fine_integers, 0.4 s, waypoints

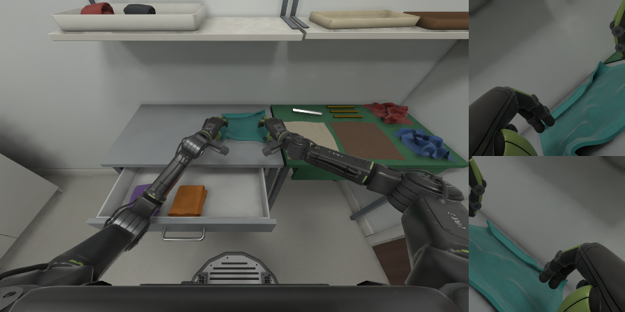R 643 -132 805, 58 21 -79, 74 27 62, 47, tips 15 16 124, 24 77 125, 6 78 126, -10 40 66, -22 39 59. L 647 53 805, 58 -21 -79, -73 28 -62, 46, tips 15 -16 125, 24 -77 125, 6 -78 125, -10 -40 66, -22 -39 59. Base. Head 0 50. Camera 99 -1 1281, 64 0 -77, 0 -100 0
64273,-13182,80511,15248,21783,7564,4660,1494,1597,12413,2355,7733,12536,648,7781,12551,-982,4001,6640,-2151,3898,5915,64744,5273,80500,-15124,21852,-7541,4632,1493,-1636,12494,2366,-7743,12538,616,-7792,12522,-1004,-4000,6576,-2168,-3871,5929,0,0,0,-3,8700

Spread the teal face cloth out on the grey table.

63943,-13209,80367,15269,21778,7569,5065,1522,1177,12448,2357,7714,12534,672,7752,12519,-985,4006,6656,-2089,3976,5958,64244,5473,80039,-15162,21858,-7446,5496,1536,-740,12383,2366,-7749,12536,615,-7802,12520,-1006,-4003,6556,-2114,-3889,5903,-2,5,0,-3,8699
